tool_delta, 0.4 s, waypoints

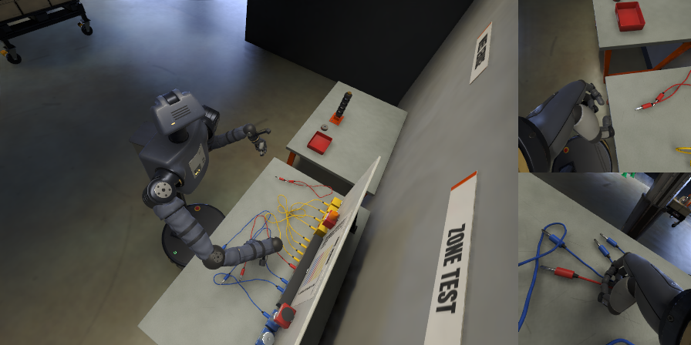R 81 1305 354, -10 97 -22, -90 1 44, 0, tips 17 37 107, 19 50 108, 7 44 63, -10 41 57, -22 41 51. L 163 1172 947, 30 79 -53, -34 -43 -83, 14, tips 17 -27 107, 17 -67 108, 6 -44 74, -10 -40 66, -21 -39 59. Base. Camera 1311, 9 82 57, 99 -11 0

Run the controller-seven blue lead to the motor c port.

R479503493500501500501t501509495i502491494m500500500r500501499l500500500 L500500500500500500499t500500499i500500501m500500500r500500500l500500499 B500500500
